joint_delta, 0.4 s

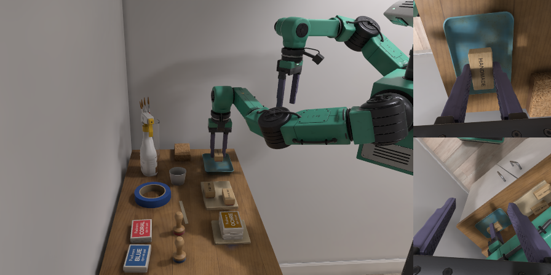R joints 127 13 -107 79 -53 91 -120, 390 35 284, 0 0 -100, 0 100 0, 80. L joints 70 13 -66 56 63 -90 -7, 599 108 55, 5 -5 -100, 71 71 0, 31. Torso joints 773. Camera -65 997 600, 58 -71 -40, -77 -64 3

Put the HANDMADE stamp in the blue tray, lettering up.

L487495495486494519494490
